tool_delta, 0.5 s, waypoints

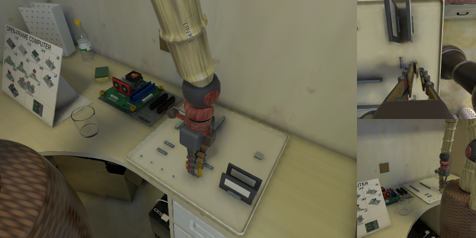R 44 546 385, -1 100 -1, -58 -1 -81, 18. Base. Camera 1379, 0 68 73, 100 0 0

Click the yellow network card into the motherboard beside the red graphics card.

R500501502500500500482 B500500500
